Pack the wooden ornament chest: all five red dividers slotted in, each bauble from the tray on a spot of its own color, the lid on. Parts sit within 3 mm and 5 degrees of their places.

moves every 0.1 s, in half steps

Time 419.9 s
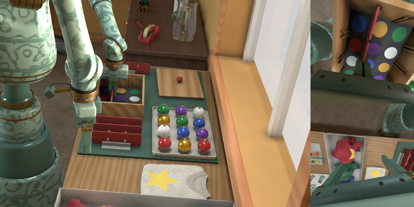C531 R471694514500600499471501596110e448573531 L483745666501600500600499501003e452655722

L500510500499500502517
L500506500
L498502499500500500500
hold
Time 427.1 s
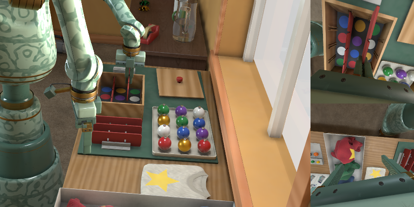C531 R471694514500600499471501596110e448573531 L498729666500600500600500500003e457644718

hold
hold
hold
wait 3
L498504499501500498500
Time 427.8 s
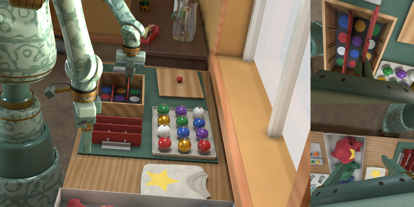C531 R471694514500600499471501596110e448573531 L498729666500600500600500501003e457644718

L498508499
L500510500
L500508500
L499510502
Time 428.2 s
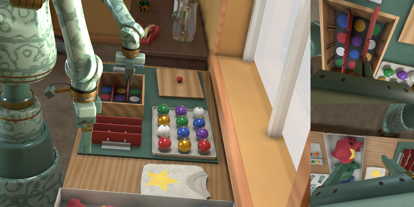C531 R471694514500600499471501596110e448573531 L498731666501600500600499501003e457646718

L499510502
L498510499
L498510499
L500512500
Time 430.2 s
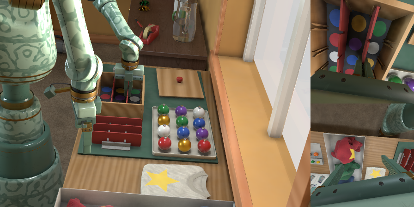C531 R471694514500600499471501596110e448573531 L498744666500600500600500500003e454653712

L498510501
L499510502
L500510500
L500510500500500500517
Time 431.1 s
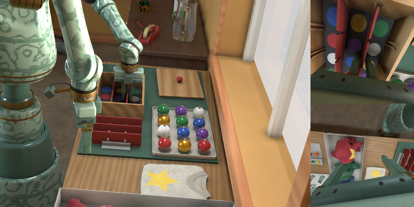C531 R471694514500600499471501596110e448573531 L498747666500600500600500500020e453655711

hold
hold
Re486504490
Re472506482
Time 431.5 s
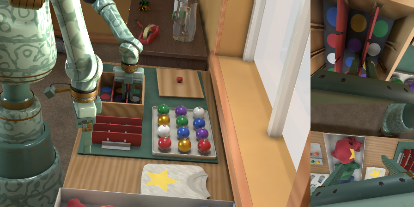C531 R471694514500600499471501596110e447573530 L498747666500600500600500500020e453655711

Re463510475 L498500499
Re460512474
Re458516473
Re456520473
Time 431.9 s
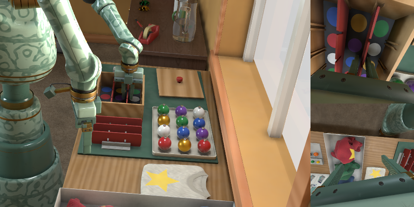C531 R471694514500600499471501596110e438576525 L498747666500600500600500500020e453655711

Re452526472 Le497506503
R500498500e450530471
Re449534473
Re451538474
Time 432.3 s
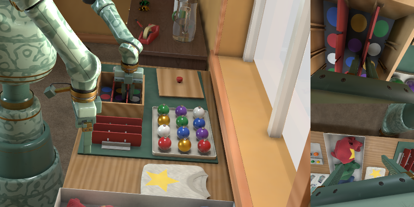C531 R471694514500600499471501596110e427582519 L498747666500600500600500500020e453656711

Re453542476
Re454544479
R499498502e455548481
R501498502500498500500e457550482
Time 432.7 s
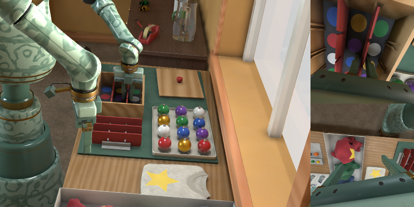C531 R471694514500600500471500596110e417591514 L498747666500600500600500500020e453656711

R502498501e461552485
Re464554488
Re465558490
R500498500e467558493
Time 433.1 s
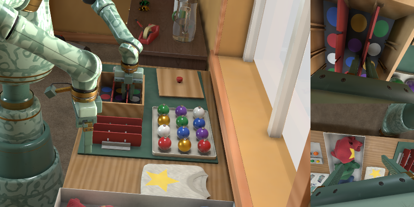C531 R471694514500600500471500596110e409603512 L498747666500600500600500500020e453656711

R500498500498500499500e468560495
Re476562497
R500498500e477562500
Re479564502
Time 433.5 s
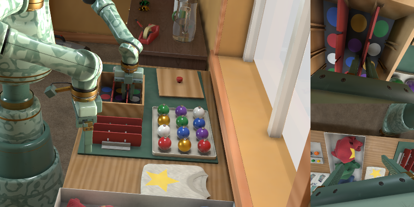C531 R471694514500600499471501596110e403616511 L498747666500600500600500500020e453656711

Re484560504
Re491542504
hold
hold
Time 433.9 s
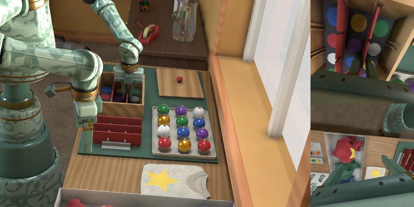C531 R471694514500600499471501596110e400625512 L498747666500600500600500500020e453656711

hold
R501502511500492500460 L500486500
R506508524500480500460 L500470500
R511516549500462500460 L500448500
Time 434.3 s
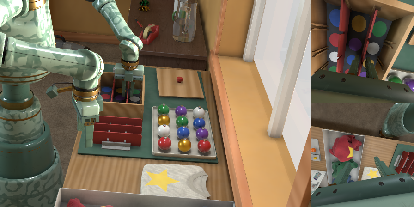C531 R472696518500600499461501592058e401624512 L497742666501600500600499500020e454654712

R515522571500444500460 L499430502
R518528584500432500469 L500426515
R520530591500428500500e560500492 L499434531
R521530595500426500500e572504496 L498452558
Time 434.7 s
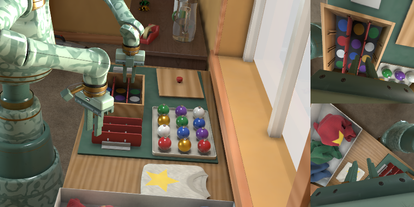C531 R476702536500600499422501562027e412623510 L498728670501600500600499500020e456645721

R520530597502424501500 L498464580
R519530595502426501500 L496470595
R519530593500426500500 L496470601
R519532593500426500500 L497472605
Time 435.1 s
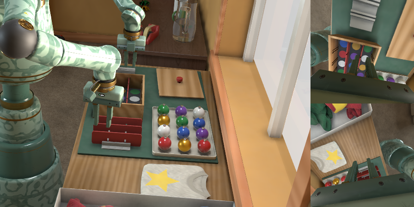C531 R481709556500600499401500511027e432622510 L498721691501600500600499500020e452638738

R519532593502426501500 L497472605
R521530595502426501500 L497470605
R521530595502426501500 L496470603
R519530595502426499500 L495472605
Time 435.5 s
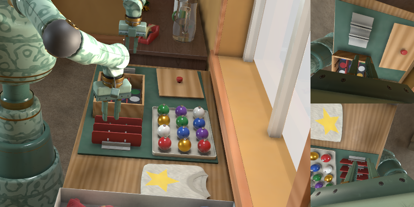C531 R486716576500600500410499457027e457623519 L497715713501600500600499500020e445632752

R519532595502426499500 L496472603
R521530593500426500500 L497474597
R521530593500426500500 L499476585
R521530593502426501500 L499482562
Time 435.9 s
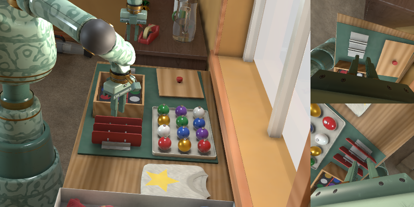C531 R491722594500600499440499420027e477627535 L497710731501600500600499500020e437627761

R520532591502426501500e567514594 L499488539
R519534587502430499500e556512595 L498494516
R517534578501438498500 L498498506
R511532557501456498500
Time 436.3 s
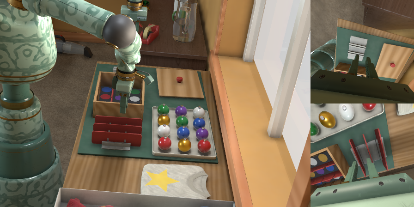C531 R496730614500600499492499400027e490631555 L497709736501600500600499500020e435626763

R505526535502472501500
R502514515502486501500
hold
hold
hold
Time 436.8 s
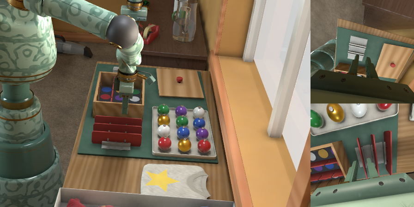C531 R496733617500600500501500400027e491633561 L497709736501600500600499500020e435626762

hold
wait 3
R492508500
R482518499500502500500
R475534499
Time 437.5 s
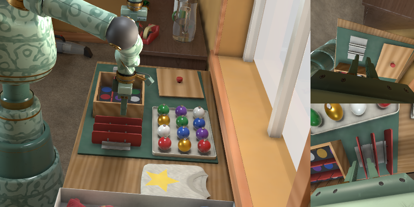C531 R495735617499600500500500400027e491635561 L497709736501600500600499500020e435626762

R477546502499502498500
R483554501
R494552500
R498540499
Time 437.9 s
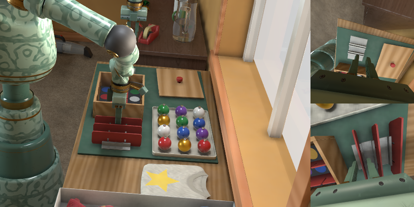C531 R491746617500600499500499400027e490642564 L497709736501600500600499500020e435626762

R500524500
R500510500
hold
hold
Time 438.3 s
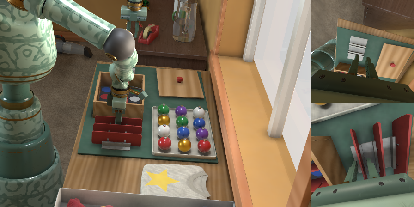C531 R491749617500600499500499400027e490645565 L497709736501600500600499500020e435626762

R500498500502500501472
hold
R498498499500500500500
hold
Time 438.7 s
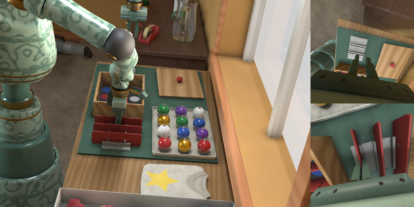C531 R491749617500600500500500400003e490645564 L497709736501600500600499500020e435626762

R500500500
hold
hold
R500486500
R500468500e508474494
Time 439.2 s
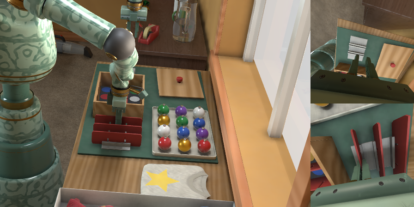C531 R492747617500600500500500400003e490644564 L497709736501600500600499500020e435626762

R498438499
R498416499
R499414510
R497430526
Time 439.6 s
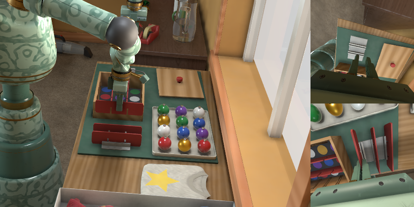C531 R491731619501600500499500400003e491634560 L497709736501600500600499500020e435626763

R495456555
R495478582e521496573
R494494600
R495498611
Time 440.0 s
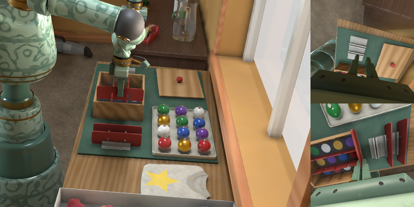C531 R491727637500600499500499400003e495632573 L497709736501600500600499500020e435626763

R492500614
R494498615
R492498614
R492500614
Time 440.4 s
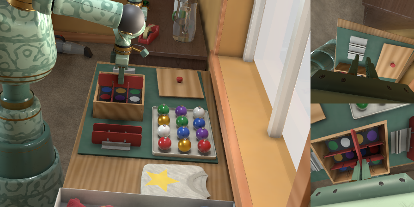C531 R490727661500600499500499400003e495637596 L497709736501600500600499500020e435626762

R495502607
R495506596
R497512570
R498516545
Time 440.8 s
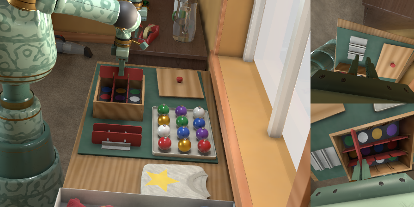C531 R490729679500600499500499400003e490641614 L497709736501600500600499500020e435626763

R500512521502498499500
R501504504
hold
hold
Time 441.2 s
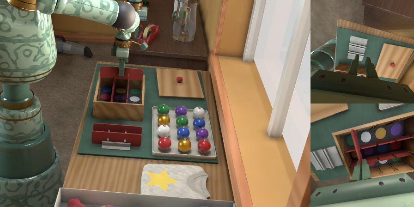C531 R490730681500600500500500400003e488642616 L497709736501600500600499500020e435626763

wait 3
R500502500
R502506501498500499500
R502508501
R502510501
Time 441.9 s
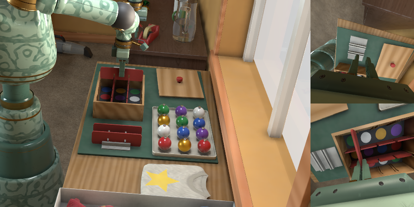C531 R490731681501600499500499400003e488643617 L497709736501600500600499500020e435626763

R500510500
R498510499
R498510499
R500510500
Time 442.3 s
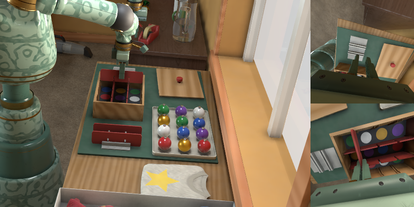C531 R490734681501600499500499400003e487645618 L497709736501600500600499500020e435626763

R500510500
R498512499
R498512499
R501510498
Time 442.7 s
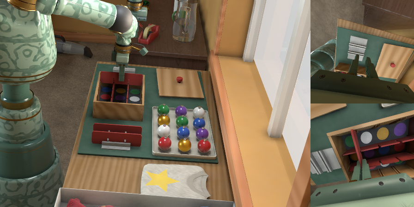C531 R490736681501600499500499400003e486646618 L497709736501600500600499500020e435626763

R501510498
R500510500
R498510499
R500510500
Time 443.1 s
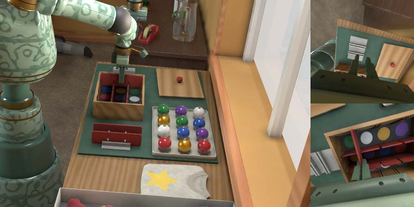C531 R490739681500600499500499400003e485648619 L497709736501600500600499500020e435626763

R500510500
R500510500
R498512499
R498512499
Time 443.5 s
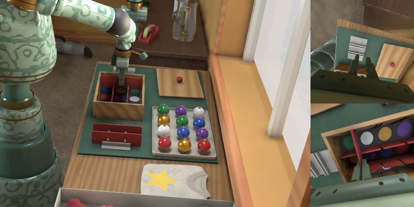C531 R490741681501600499500499400003e484650619 L497709736501600500600499500020e435626763

R498510499
R500510500
R500510500
R501510498
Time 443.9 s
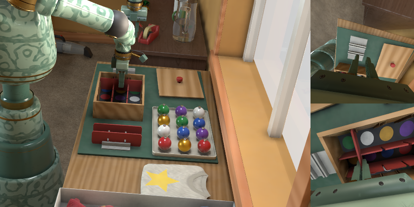C531 R490744681501600499500499400003e483651620 L497709736501600500600499500020e435626763

R499510498
R500510500
R500512500
R500510500
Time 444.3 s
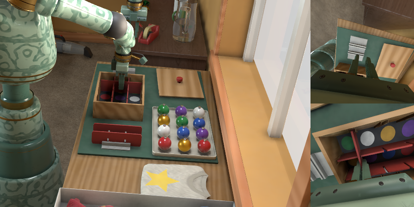C531 R490746681501600499501499400003e482653621 L497709736501600500600499500020e435626763

R498510499
R498510499500502500517
hold
hold
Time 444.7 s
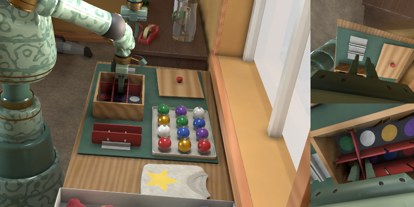C531 R490748681500600499500499400017e481654621 L497709736501600500600499500020e435626763

hold
hold
hold
R500486500
R500470500
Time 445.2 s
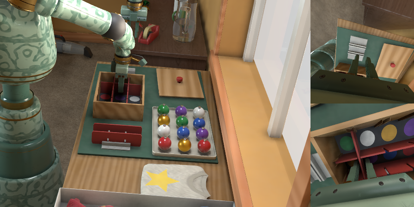C531 R490747681501600499500499400020e481654621 L497709736501600500600499500020e435626763

R501446498
R500428494
R502428478
R504444457499500502508
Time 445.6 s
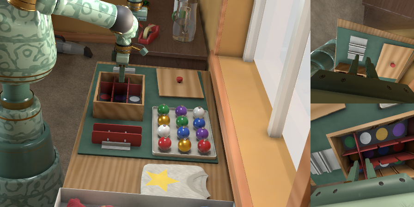C531 R491734679501600500500500400020e488645616 L497709736501600500600499500020e435626763

R507468431
R509488409e533472420
R509498395
R509498388
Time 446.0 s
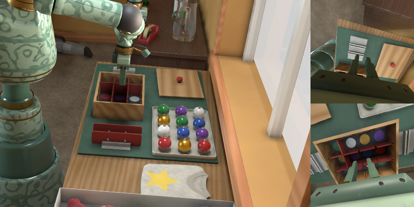C531 R492730661500600500499500400028e494638599 L497709736501600500600499500020e435626763

R511498389
R511500387
R511500389
R511500389
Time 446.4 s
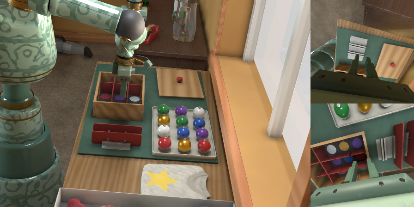C531 R494730638500600500499500400028e495635578 L497709736501600500600499500020e435626763

R510500391
R510500393e481478413
R510502399
R509508409
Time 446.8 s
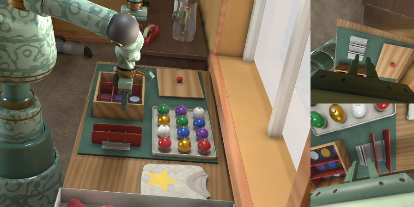C531 R496730617500600500500500400028e491631558 L497709736501600500600499500020e435626763

R507514431
R504516457
R502512480
R499504496
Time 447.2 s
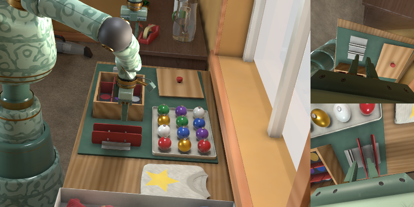C531 R497733605500600500500500400028e487631551 L497709736501600500600499500020e435626763

hold
hold
hold
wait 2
R490508499501500498500
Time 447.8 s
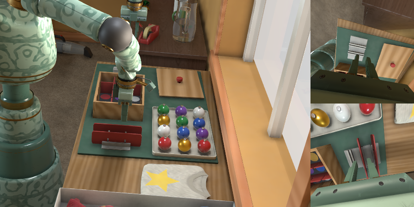C531 R497733605500600499500499400028e487631551 L497709736501600500600499500020e435626763

R481518501
R475534499
R475548499
R484554499
